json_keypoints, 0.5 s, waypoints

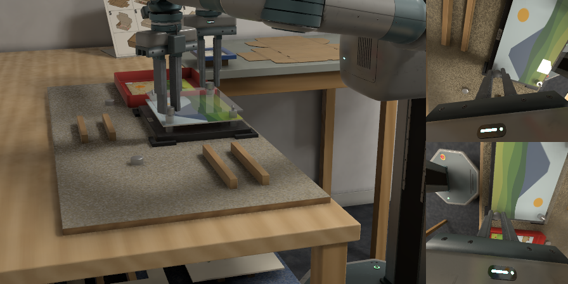R 484 -95 86, 0 0 -100, 100 -5 0, 24. L 627 109 86, 0 0 -100, -90 -44 0, 24. Base. Camera 882 1459 452, -24 -92 -31, -97 26 -1
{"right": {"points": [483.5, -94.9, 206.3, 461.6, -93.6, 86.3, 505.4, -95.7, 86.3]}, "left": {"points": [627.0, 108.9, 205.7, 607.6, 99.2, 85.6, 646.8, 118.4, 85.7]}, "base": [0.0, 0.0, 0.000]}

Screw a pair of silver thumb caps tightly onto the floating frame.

{"right": {"points": [483.1, -95.5, 205.9, 477.8, -77.4, 85.9, 487.1, -114.0, 85.9]}, "left": {"points": [626.5, 108.2, 206.3, 614.1, 122.1, 86.4, 639.4, 94.9, 86.3]}, "base": [-0.2, -0.3, 0.000]}
